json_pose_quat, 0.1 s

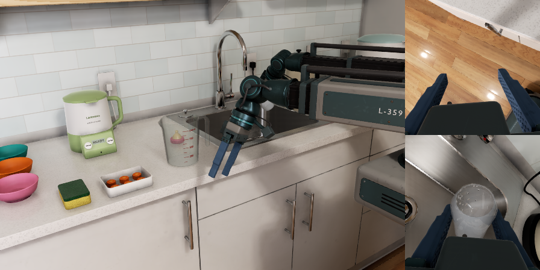R 902 -70 995, 68 -15 -72, 34 -80 49, 54. L 456 438 955, 6 46 -89, 48 -79 -38, 75. Camera -271 901 1386, 81 -46 -35, -51 -86 -4
{"right": {"position": [0.902, -0.070, 0.995], "rotation": [0.181, 0.891, 0.256, 0.329], "gripper": 0.054}, "left": {"position": [0.456, 0.438, 0.955], "rotation": [0.221, -0.943, -0.233, -0.085], "gripper": 0.075}}

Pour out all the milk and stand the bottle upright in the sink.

{"right": {"position": [0.919, -0.074, 1.006], "rotation": [0.062, 0.898, 0.170, 0.401], "gripper": 0.047}}
